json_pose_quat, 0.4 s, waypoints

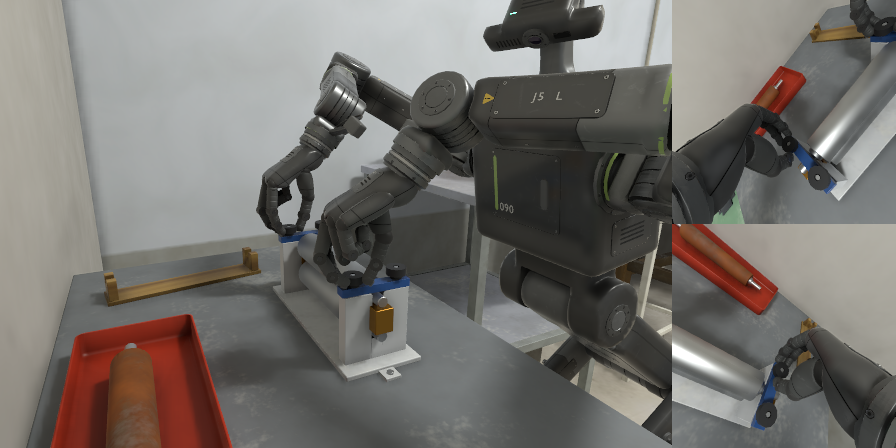R 517 -125 131, -1 0 -100, 100 0 -1, 21, tips 13 28 124, 25 63 126, 6 65 126, -10 43 56, -22 42 50. L 512 124 130, 0 1 -100, -94 33 0, 18, tips 12 -30 123, 24 -67 126, 6 -60 123, -10 -43 56, -22 -42 51. Base. Camera 738 584 340, -39 -88 -27, -92 40 0
{"right": {"position": [0.517, -0.125, 0.131], "rotation": [0.003, -0.708, -0.706, 0.001], "gripper": 0.021, "thumb": [0.013, 0.028, 0.124], "index": [0.025, 0.063, 0.126], "middle": [0.006, 0.065, 0.126], "ring": [-0.010, 0.043, 0.056], "little": [-0.022, 0.042, 0.050]}, "left": {"position": [0.512, 0.124, 0.130], "rotation": [0.002, -0.580, 0.815, 0.002], "gripper": 0.018, "thumb": [0.012, -0.030, 0.123], "index": [0.024, -0.067, 0.126], "middle": [0.006, -0.060, 0.123], "ring": [-0.010, -0.043, 0.056], "little": [-0.022, -0.042, 0.051]}, "base": [0.000, 0.000, 0.000]}

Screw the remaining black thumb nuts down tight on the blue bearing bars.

{"right": {"position": [0.516, -0.125, 0.143], "rotation": [0.004, -0.709, -0.705, 0.000], "gripper": 0.034, "thumb": [0.014, 0.020, 0.124], "index": [0.024, 0.073, 0.126], "middle": [0.006, 0.073, 0.126], "ring": [-0.010, 0.041, 0.058], "little": [-0.022, 0.041, 0.052]}, "left": {"position": [0.510, 0.123, 0.145], "rotation": [-0.002, -0.578, 0.816, 0.003], "gripper": 0.033, "thumb": [0.014, -0.021, 0.124], "index": [0.023, -0.076, 0.126], "middle": [0.006, -0.073, 0.124], "ring": [-0.010, -0.041, 0.058], "little": [-0.022, -0.041, 0.053]}}
